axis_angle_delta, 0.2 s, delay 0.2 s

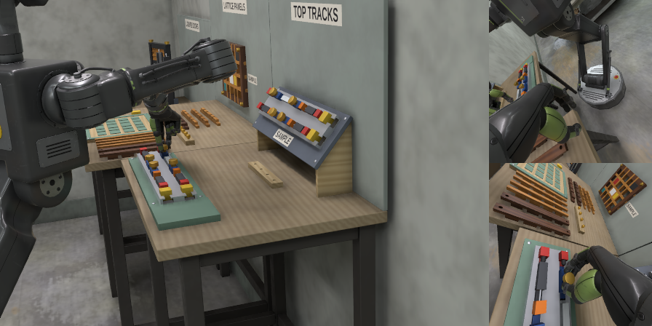R 478 13 63, -1 0 -100, 89 46 0, 16, tips 15 32 123, 24 63 125, 6 64 125, -10 40 60, -21 40 54. L 403 321 65, 0 0 -100, 66 75 0, 30, tips 15 -24 124, 24 -69 125, 6 -70 125, -10 -40 66, -21 -39 60. Base. Camera -781 -1276 516, 75 59 -28, 60 -80 -6

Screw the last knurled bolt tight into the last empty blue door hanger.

right position: 0.0 -0.2 0.0; rotation: -0.01 0.00 -1.00 35.3; gripper: 0.1; thumb: 0.2 2.4 -1.0; index: -0.2 -1.1 -0.4; middle: 0.0 -1.3 -0.6; ring: 0.0 0.2 -0.4; little: 0.0 0.1 -0.2
left position: 0.0 0.0 0.0; thumb: 0.0 0.0 0.0; index: 0.0 0.0 0.0; middle: 0.0 0.0 0.0; ring: 0.0 0.0 0.0; little: 0.0 0.0 0.0
base: 0.0 0.0 0.0
